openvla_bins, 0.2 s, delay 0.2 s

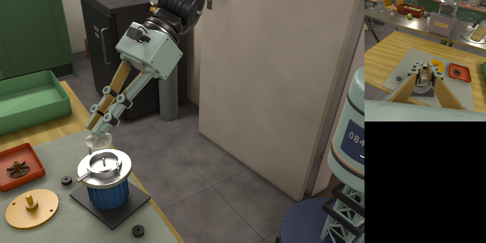R -186 6 753, -55 83 -9, -71 -40 57, 14. Camera 671, 0 -82 -57

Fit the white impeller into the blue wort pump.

129 137 134 128 128 128 9
